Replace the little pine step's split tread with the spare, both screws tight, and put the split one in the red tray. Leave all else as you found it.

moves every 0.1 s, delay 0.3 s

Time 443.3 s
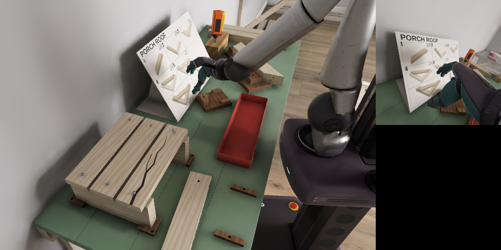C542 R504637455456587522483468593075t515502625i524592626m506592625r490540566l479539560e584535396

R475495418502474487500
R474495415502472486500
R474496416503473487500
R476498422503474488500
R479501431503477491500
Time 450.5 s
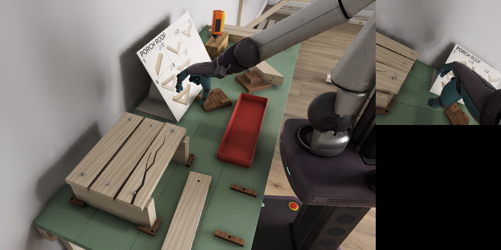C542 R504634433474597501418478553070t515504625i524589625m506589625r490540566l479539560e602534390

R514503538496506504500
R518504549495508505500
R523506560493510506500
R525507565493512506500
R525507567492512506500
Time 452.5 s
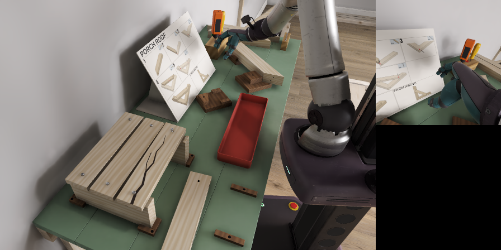C542 R540643527441580491469487594070t515504625i524589625m506589625r490540566l479539560e577550439

R522506556495515510500
R519505547496514510500
R519505546497517512500
R520506548497520514500
R517505540498518512500
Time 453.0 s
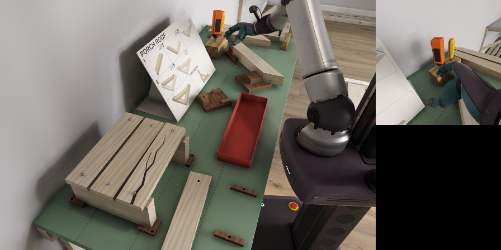C542 R552647557429570497491495599070t515504625i524589625m506589625r490540566l479539560e581566458

R510503524499512508500
hold
R501499502500502501500
hold
hold
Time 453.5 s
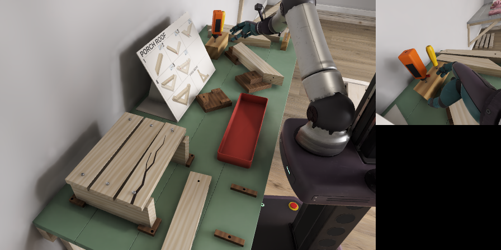C542 R559649575419558511514500599070t515504625i524589625m506589625r490540566l479539560e585576466

R500499499
hold
hold
R499499499
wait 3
R488507500
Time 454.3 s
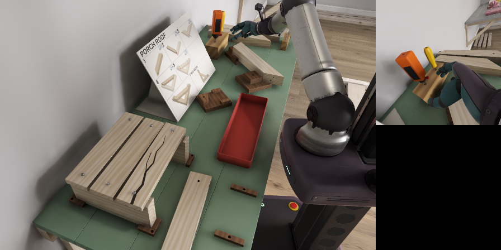C542 R559649576419558513516500599070t515504625i524589625m506589625r490540566l479539560e585577467

R477514501
R472517501
R475514501
R481509500
R483504498
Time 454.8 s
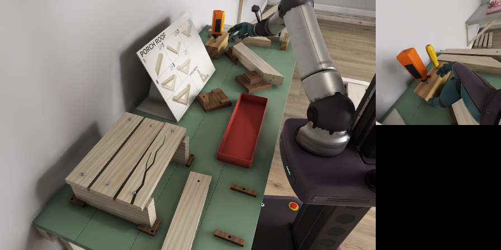C542 R555651576419557513516500599070t515504625i524589625m506589625r490540566l479539560e584578467

R485501497
R485500497
R489499497
hold
hold
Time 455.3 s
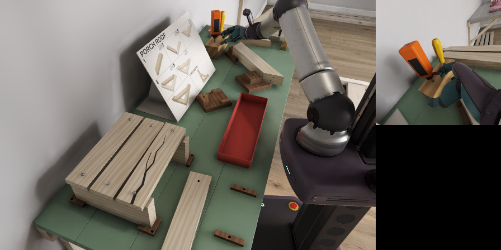C542 R547654577419558513516500599070t515504625i523590625m506589625r490540566l479539560e581580468

R505496502500498500500t500504500i500495500m500496500
R512491508500496500500t500508500r500500499l500500499
R515481517500493501500t500519499i500490500m500491499r500500497l500500497
R513474524500490501500t501529496i499485499m500485498l501500497
R507471525500489500500t500495500i500501500m500501500r500500501l500500501
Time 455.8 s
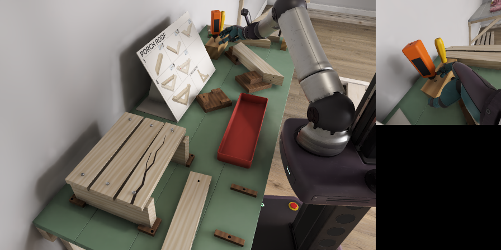C542 R546654577419557512515500599066t515506625i523588625m506587625r490540566l479539560e580580468

R499474521500490500500m500506501l500500502
R488479513500493500500
R478486505r500500501
R471492500
R471497498
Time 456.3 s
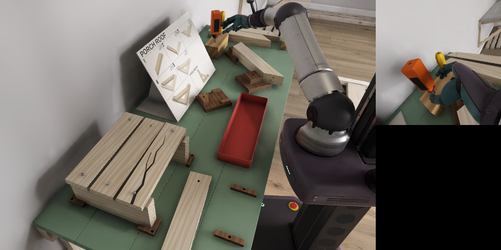C542 R549644585418557501502500600057t515512625i523583625m506584625r490540565l479539559e585589473

R479499498
R489499498
hold
Rt500505500i500495500m500495500
hold
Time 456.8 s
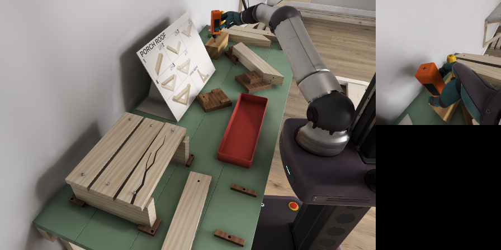C542 R539642586418557499500501600061t515508625i523585625m506585625r490540566l479539559e581592473

Rt500505500i500495500m500495500
Rt500504500i500495500m500495500
Rt500504500i500495500m500495500
Rt499504500i500495500m500495500
Rt499504500i500495500m500495500
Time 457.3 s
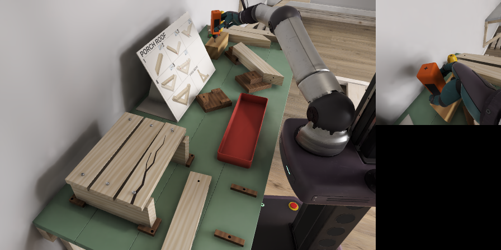C542 R538642586418557500500500600051t515513625i523579625m506580625r490540566l479539559e581592473

Rt500504500i500495500m500500501
Rt500504500i500495500m500501500
Rt501505499i500498500m500497499
Rt501517496i499493498m500491497r500500498l500500498
Rt502528492i499487496m499486495r500500497l501500497
Rt503531491i499485496m499485495r500500497
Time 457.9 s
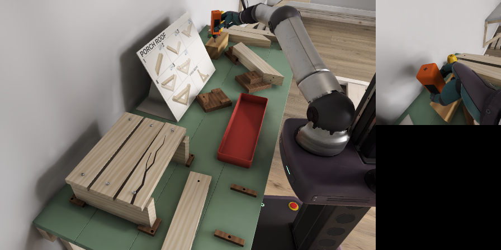C542 R538642586418557500500500600039t515519624i523572626m506574625r490540566l479539559e581592473

Ri499484496m499484495r500500497l501501497
Rr500500497
Rm500485496r500500497l500500498
Rt503531490r500500497l500500498
hold
Rr500501497l500501498
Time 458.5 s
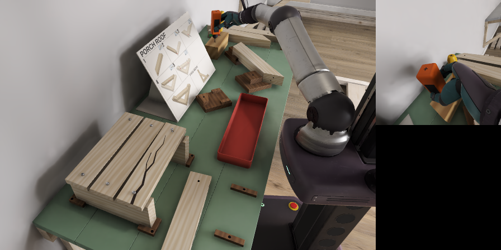C542 R538642586418557500500500600037t515520624i524571625m506572625r490540561l479540555e581592473

R500496499
R501490499
R501480499r499501499l500501499e496495497
R501467499
R500459499
R500455499r500502499
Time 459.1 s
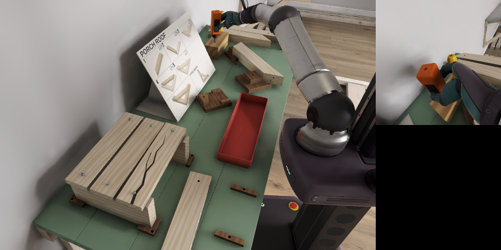C542 R538642586418557499500501600036t515521624i524571625m507573625r490541557l479541552e581591473

R498455491501499500500
R495457478501497500500
R491463464500495500500
R488471455500494500500
R487479452500493500500
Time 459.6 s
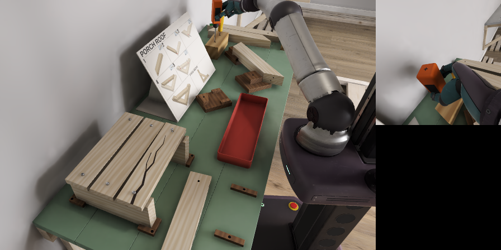C542 R538627586418557500500500600036t515521624i524571625m507573625r490543556l478542551e580586471

R487484450500492500500
R486488447500492500500e494465468
R485489442500491500500e494465465
R482490435500490500500
R481491428500489500500
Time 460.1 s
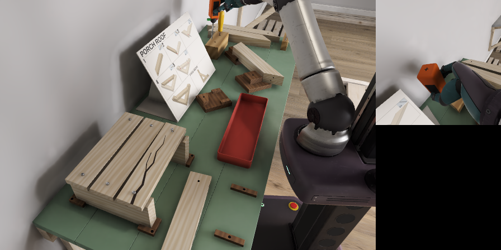C542 R533616569418557493492500600036t514521624i524571625m507573625r490543556l478542551e577568459

R479492422500489500500
R477493417500488500500
R477494417500488500500
R479495422500488499500
R481496427500489499500t505530491
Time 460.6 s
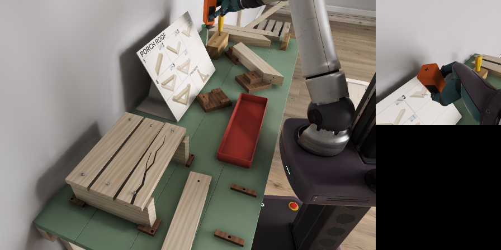C542 R525612542420557483479499598036t514521624i524571625m507573625r490543556l478542551e575553442

R481496431499489499500
R481496432499490500500
R482496432500490500500
R482496432500490500500
R482496432500490500500
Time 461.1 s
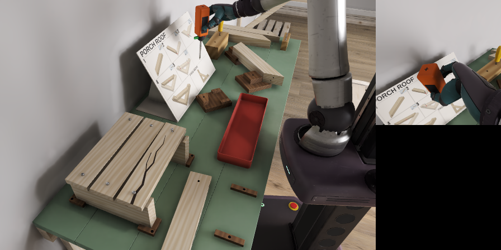C542 R515611510424557471464500593036t515521624i524571625m507573625r490543556l478542551e579542424

R482496433500490500500
R481496433500490500500
R481496433500490500500
R481495433500490500500
R482495433500490500500
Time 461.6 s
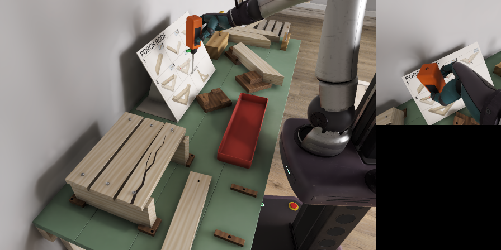C542 R506609482428557460451500587036t516521624i524571625m507573625r490543556l478542551e585536409

R482496433500490500500
R482496433500490500500
R482496433500491500500
R482496433500491500500
R482496433500490500500
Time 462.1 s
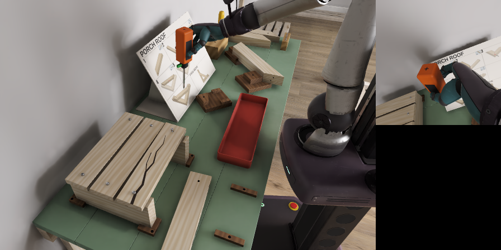C542 R497608454434557451440500580036t516520624i524571625m507573625r490543556l478542551e592534398

R481496433499490500500
R481496433499490500500
R480496430500490500500
R479495424500489500500
R477495419500489500500
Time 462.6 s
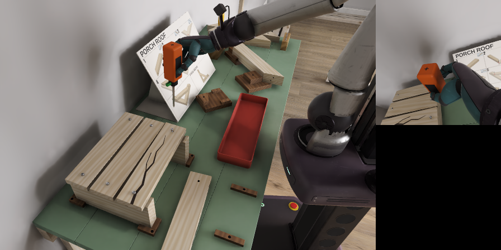C542 R489607426442557442430500571036t516520624i524571625m507573625r490543556l478542551e599534391

R477495417500488500500
R478495421500489500500
R480495427500490500500
R482495435500491500500
R484495442499492500500
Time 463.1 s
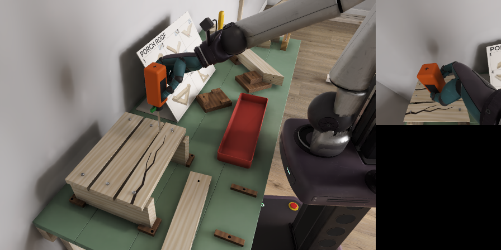C542 R479606394452558434419500559036t516520624i524571625m507573625r490543556l478542551e600534391

R486495447499492501500
R486495449500493501500
R487499452500493501500
R488506457500494500500
R492511467500495500500t502531490m499485495
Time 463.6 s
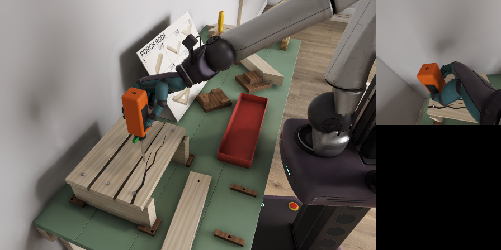C542 R471604367461557428412500548036t516520624i524571625m507573625r490543556l478542551e593534394

R496511481
R499507493
hold
hold
hold
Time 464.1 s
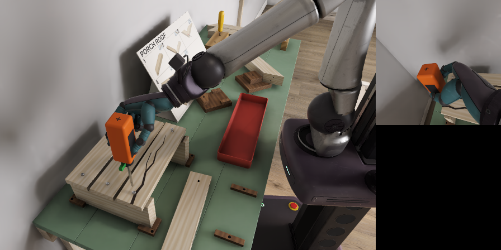C542 R465607350467558425409500541036t515521624i524571625m507573625r490543556l478542551e583535395

hold
hold
hold
hold
R503499502
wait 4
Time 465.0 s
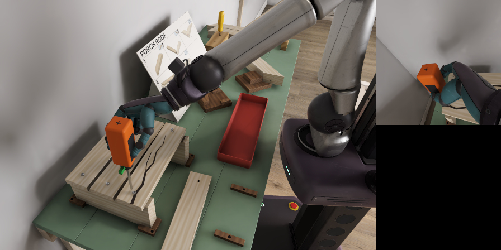C542 R465608350467558425409500540036t515521624i524571625m507573625r490543556l478542551e583535395

R502503501t504531490i498484496
R503507501
R503509501
R503508501
R502505501
hold
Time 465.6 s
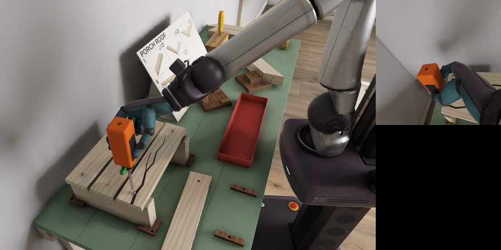C542 R466609350467558425409500540036t515521624i524571625m506573625r490543556l478542551e582535395

hold
hold
hold
R501497501
R501494501
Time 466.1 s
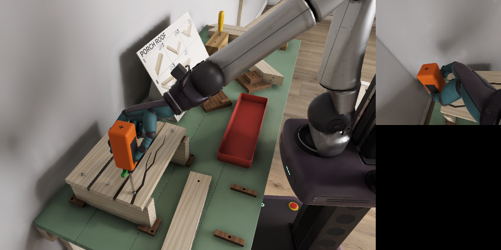C542 R466611350467557425409500541036t515521624i524571625m507573625r490543556l478542551e581535394

R501490501
R501488501
hold
hold
R502497501
hold
